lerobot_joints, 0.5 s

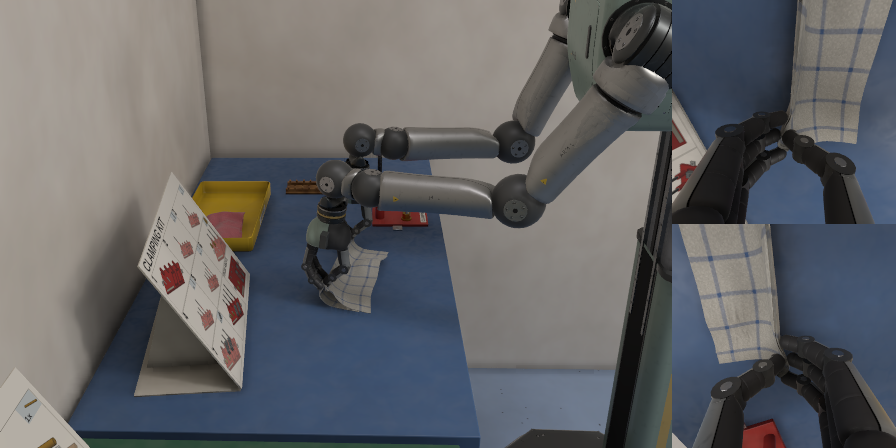R joints 19 -3 -10 80 -1 -92 21, 597 -141 895, 12 2 -99, 98 -16 11, 0, tips 0 -8 143, 23 5 145, 0 10 147, -23 2 144. L joints 28 -6 -13 66 -9 -88 13, 635 85 896, 12 -2 -99, -98 18 -12, 0, tips 0 7 143, 23 -5 145, 0 -11 147, -23 -3 144. Torso joints 905. Base. Camera 492 1481 1699, 7 -90 -43, -100 -7 -2
{"right_j1.pos": 19.1, "right_j2.pos": -3.2, "right_j3.pos": -9.8, "right_j4.pos": 79.8, "right_j5.pos": -1.1, "right_j6.pos": -92.1, "right_j7.pos": 20.7, "right_grip.pos": 0, "right_thumb_x.pos": 0.0, "right_thumb_y.pos": -7.7, "right_thumb_z.pos": 142.6, "right_index_x.pos": 23.0, "right_index_y.pos": 4.6, "right_index_z.pos": 144.5, "right_middle_x.pos": 0.0, "right_middle_y.pos": 10.3, "right_middle_z.pos": 146.5, "right_ring_x.pos": -23.0, "right_ring_y.pos": 1.8, "right_ring_z.pos": 144.0, "left_j1.pos": 28.1, "left_j2.pos": -6.1, "left_j3.pos": -13.2, "left_j4.pos": 66.2, "left_j5.pos": -8.9, "left_j6.pos": -87.8, "left_j7.pos": 13.1, "left_grip.pos": 0, "left_thumb_x.pos": 0.0, "left_thumb_y.pos": 7.2, "left_thumb_z.pos": 143.1, "left_index_x.pos": 23.0, "left_index_y.pos": -5.4, "left_index_z.pos": 145.1, "left_middle_x.pos": 0.0, "left_middle_y.pos": -10.8, "left_middle_z.pos": 147.2, "left_ring_x.pos": -23.0, "left_ring_y.pos": -2.8, "left_ring_z.pos": 144.4, "t1.pos": 904.8, "forward.pos": 0.0, "left.pos": 0.0, "turn_left.pos": 0.0}

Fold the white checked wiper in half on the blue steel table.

{"right_j1.pos": 26.1, "right_j2.pos": -3.8, "right_j3.pos": -7.9, "right_j4.pos": 66.5, "right_j5.pos": -1.4, "right_j6.pos": -87.3, "right_j7.pos": 19.5, "right_grip.pos": 0, "right_thumb_x.pos": 0.0, "right_thumb_y.pos": -1.3, "right_thumb_z.pos": 139.4, "right_index_x.pos": 23.0, "right_index_y.pos": 3.0, "right_index_z.pos": 143.8, "right_middle_x.pos": 0.0, "right_middle_y.pos": 3.0, "right_middle_z.pos": 144.0, "right_ring_x.pos": -23.0, "right_ring_y.pos": 1.6, "right_ring_z.pos": 144.0, "left_j1.pos": 37.6, "left_j2.pos": -7.7, "left_j3.pos": -12.7, "left_j4.pos": 47.7, "left_j5.pos": -7.7, "left_j6.pos": -80.4, "left_j7.pos": 12.1, "left_grip.pos": 0, "left_thumb_x.pos": 0.0, "left_thumb_y.pos": -0.6, "left_thumb_z.pos": 139.6, "left_index_x.pos": 23.0, "left_index_y.pos": -1.4, "left_index_z.pos": 144.1, "left_middle_x.pos": 0.0, "left_middle_y.pos": -1.6, "left_middle_z.pos": 143.9, "left_ring_x.pos": -23.0, "left_ring_y.pos": -1.8, "left_ring_z.pos": 144.4, "t1.pos": 904.8, "forward.pos": -0.1, "left.pos": -0.1, "turn_left.pos": 0.0}
